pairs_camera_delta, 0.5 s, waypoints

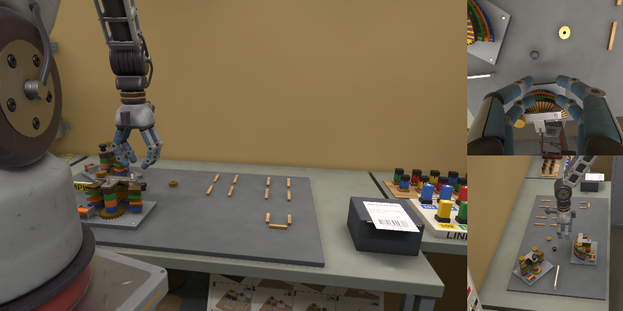R -245 14 827, 0 96 29, 97 7 -22, 34, tips 18 -25 146, 18 25 147, -18 25 146, -18 -25 146. Base. Camera 388, 1 -95 -31

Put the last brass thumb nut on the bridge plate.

position x=+75 y=+40 z=+83 rotation rx=+0.8 ry=-32.5 rz=-10.2 grip=-1 thumb thumb_x=+0 thumb_y=+0 thumb_z=+0 index index_x=+0 index_y=-1 index_z=+0 middle middle_x=+0 middle_y=+0 middle_z=+0 ring ring_x=+0 ring_y=+0 ring_z=+0 | base forward=+0 left=+0 turn_left=+0.0
